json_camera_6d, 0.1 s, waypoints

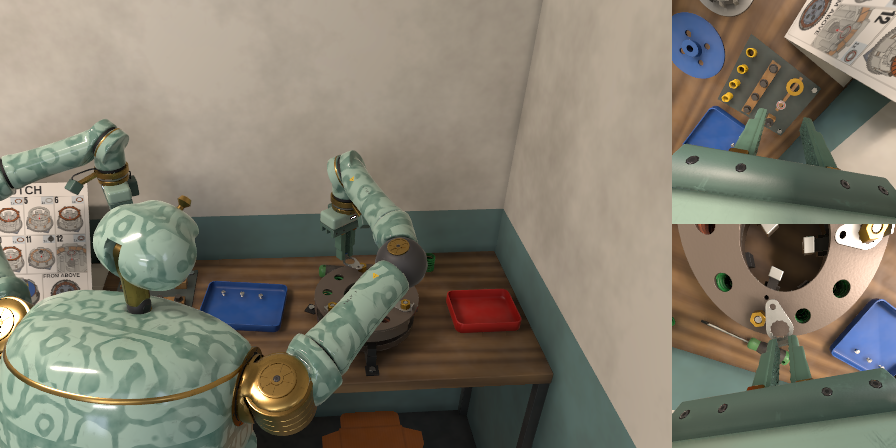R 20 64 1454, -2 84 54, -76 34 -55, 13. L -473 5 1419, -2 83 55, -45 -50 74, 44. Base. Camera 991, 2 -84 -55
{"right": {"position": [0.020, 0.064, 1.454], "rotation": [0.648, 0.427, -0.630, -0.761, 0.338, -0.553], "gripper": 0.013}, "left": {"position": [-0.473, 0.005, 1.419], "rotation": [-0.891, 0.240, -0.385, -0.454, -0.499, 0.738], "gripper": 0.044}, "base": [0.000, 0.000, 0.000]}

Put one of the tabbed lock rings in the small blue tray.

{"right": {"position": [-0.011, 0.068, 1.445], "rotation": [0.933, 0.211, -0.291, -0.358, 0.501, -0.788], "gripper": 0.000}, "left": {"position": [-0.473, 0.005, 1.419], "rotation": [-0.891, 0.235, -0.388, -0.454, -0.501, 0.737], "gripper": 0.044}, "base": [0.000, 0.000, 0.000]}
